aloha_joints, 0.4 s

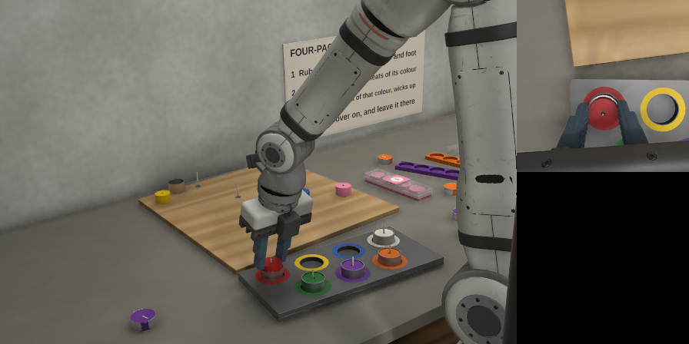R joints -17 2 136 -10 26 26, 433 97 50, 27 0 -96, 0 -100 0, 33. Torso joints 351. Base. Camera -315 558 529, 81 -48 -35, -53 -84 -6
[-0.300, 0.043, 2.381, -0.180, 0.458, 0.451, 0.30, 0.351, 0.000, 0.000, 0.000]

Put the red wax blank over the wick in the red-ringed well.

[-0.300, 0.050, 2.384, -0.184, 0.448, 0.456, 0.28, 0.351, 0.000, 0.000, 0.000]
